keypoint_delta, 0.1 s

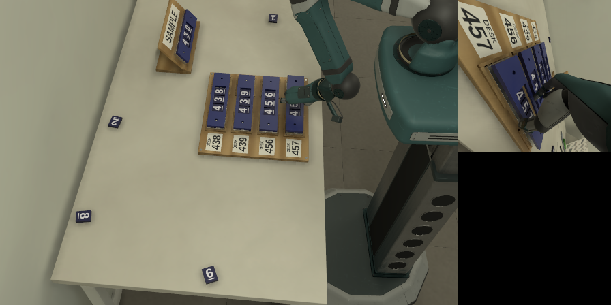R 209 1162 1024, 3 84 53, -100 0 5, 33, tips 16 13 125, 14 78 126, 6 45 63. Base. Camera 1989, 0 81 58, 100 0 0

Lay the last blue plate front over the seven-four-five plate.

R499508500486499501516499499t500508499i501493499m500500500 B500500500
